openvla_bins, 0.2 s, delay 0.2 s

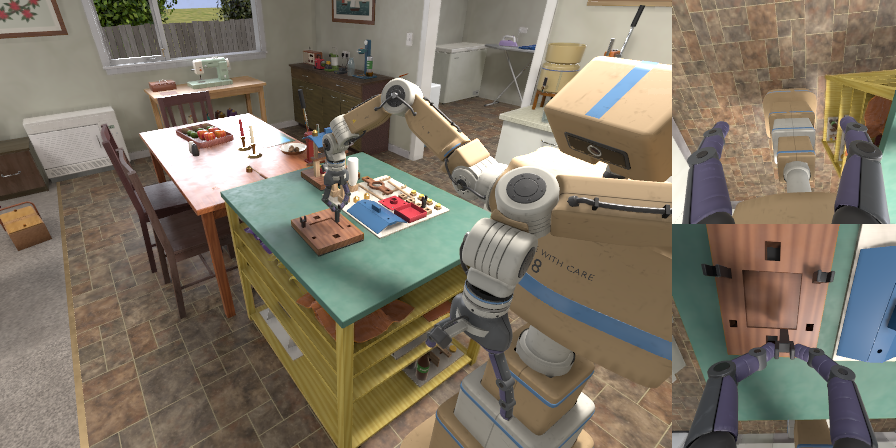R 4 -60 1292, 2 85 53, 86 -29 43, 16, tips 0 -16 145, 0 17 145. L 203 232 571, 2 85 53, -53 -44 72, 126, tips 0 75 146, 0 -74 147. Base. Camera 768, -2 -85 -53

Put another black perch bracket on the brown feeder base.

107 140 121 128 128 128 3 128 128 128 128 128 128 128 128 128 128 128 128 255 128 128 128 128 128 128 128 128 128
